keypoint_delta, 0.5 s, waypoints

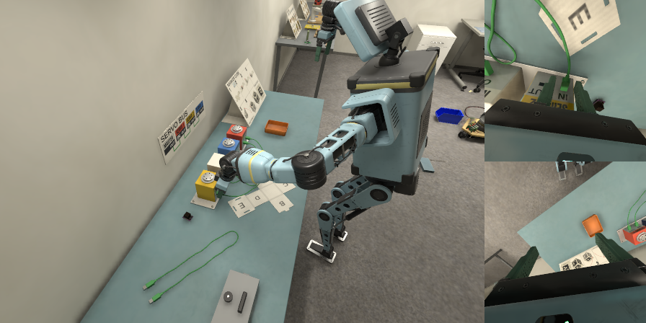R 412 476 1297, 0 100 0, -61 0 -79, 110. L -92 849 698, -24 97 8, -31 0 -95, 36. Base. Camera 914, 0 69 73, 100 0 0

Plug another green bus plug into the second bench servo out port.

R500500500 L502466469509500484483501489 B500500500
